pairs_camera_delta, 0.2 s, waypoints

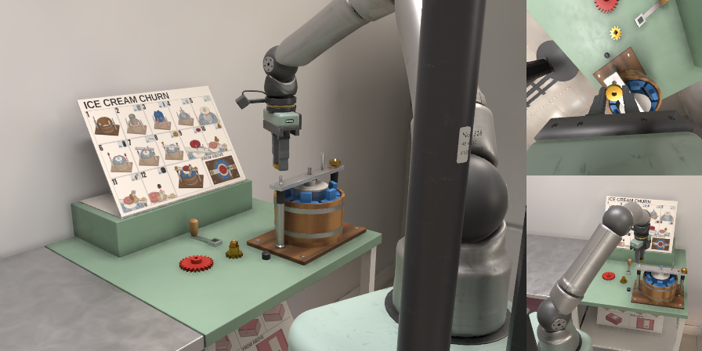R 39 -28 1178, 1 96 27, -31 -26 91, 28. Base. Camera 512, -1 -96 -27

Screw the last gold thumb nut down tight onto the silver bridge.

position x=+0 y=+13 z=+4 grip=-13 | base forward=+0 left=+0 turn_left=+0.0
